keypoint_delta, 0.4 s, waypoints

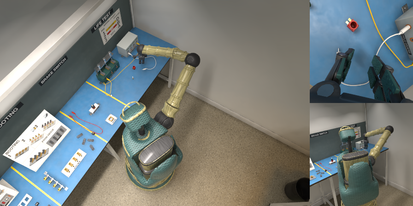R -153 1753 1295, -8 97 23, -7 -24 97, 45. Base. Camera 1847, -1 90 43, 100 1 0

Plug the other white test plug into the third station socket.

R530526489534492446504523444 B500500500
